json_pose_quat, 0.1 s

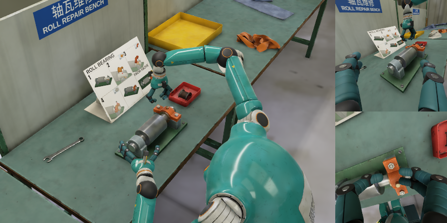R 519 -402 141, 2 -1 -100, -53 -85 0, 30, tips 0 -24 130, 12 23 131, -12 23 131. L 459 -25 194, 50 -87 -7, -85 -47 -23, 126, tips 0 75 145, 12 -74 147, -12 -74 147. Base. Camera 20 917 1258, 25 -72 -65, -94 -34 2
{"right": {"position": [0.519, -0.402, 0.141], "rotation": [0.002, 0.961, -0.277, 0.011], "gripper": 0.030, "thumb": [0.000, -0.024, 0.130], "index": [0.012, 0.023, 0.131], "middle": [-0.012, 0.023, 0.131]}, "left": {"position": [0.459, -0.025, 0.194], "rotation": [0.270, 0.585, -0.438, 0.626], "gripper": 0.126, "thumb": [0.000, 0.075, 0.145], "index": [0.012, -0.074, 0.147], "middle": [-0.012, -0.074, 0.147]}, "base": [0.000, 0.000, 0.000]}

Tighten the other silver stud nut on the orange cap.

{"right": {"position": [0.494, -0.394, 0.178], "rotation": [0.008, 0.958, -0.275, 0.078], "gripper": 0.065, "thumb": [0.000, -0.044, 0.143], "index": [0.012, 0.044, 0.146], "middle": [-0.012, 0.044, 0.145]}, "left": {"position": [0.458, -0.025, 0.195]}}
